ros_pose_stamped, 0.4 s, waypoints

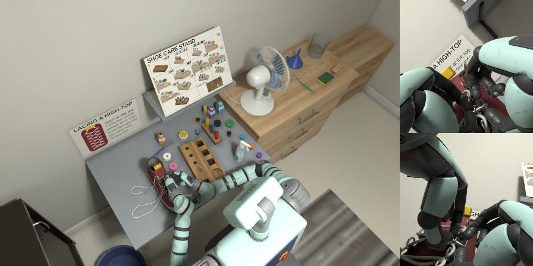R 547 50 119, 64 66 -39, 59 -10 80, 6, tips 14 26 90, 15 53 92, 5 37 62. L 544 66 123, 59 -11 -80, -81 3 -59, 0, tips 15 -31 90, 16 -44 92, 6 -37 54. Base. Camera -18 365 1505, 42 -36 -83, -62 -78 3
right_pose: {position: {x: 0.5466, y: 0.0499, z: 0.1190}, orientation: {x: 0.501, y: 0.668, z: 0.546, w: 0.071}}
right_gripper: {position: 0.0063}
right_thumb: {thumb_x: 0.0144, thumb_y: 0.0260, thumb_z: 0.0904}
right_index: {index_x: 0.0153, index_y: 0.0531, index_z: 0.0920}
right_middle: {middle_x: 0.0053, middle_y: 0.0366, middle_z: 0.0622}
left_pose: {position: {x: 0.5444, y: 0.0659, z: 0.1226}, orientation: {x: -0.649, y: 0.693, z: -0.254, w: 0.184}}
left_gripper: {position: 0.0000}
left_thumb: {thumb_x: 0.0147, thumb_y: -0.0309, thumb_z: 0.0902}
left_index: {index_x: 0.0159, index_y: -0.0436, index_z: 0.0918}
left_middle: {middle_x: 0.0058, middle_y: -0.0370, middle_z: 0.0543}
base: {forward: 0.0000, left: 0.0000, turn_left: 0.000}

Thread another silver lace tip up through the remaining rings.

right_pose: {position: {x: 0.5465, y: 0.0498, z: 0.1190}, orientation: {x: 0.501, y: 0.668, z: 0.546, w: 0.071}}
right_gripper: {position: 0.0000}
right_thumb: {thumb_x: 0.0144, thumb_y: 0.0300, thumb_z: 0.0904}
right_index: {index_x: 0.0153, index_y: 0.0481, index_z: 0.0920}
right_middle: {middle_x: 0.0053, middle_y: 0.0370, middle_z: 0.0614}
left_pose: {position: {x: 0.5445, y: 0.0658, z: 0.1221}, orientation: {x: -0.649, y: 0.693, z: -0.255, w: 0.184}}
left_thumb: {thumb_x: 0.0153, thumb_y: -0.0347, thumb_z: 0.0882}
left_index: {index_x: 0.0170, index_y: -0.0403, index_z: 0.0894}
left_middle: {middle_x: 0.0057, middle_y: -0.0371, middle_z: 0.0542}
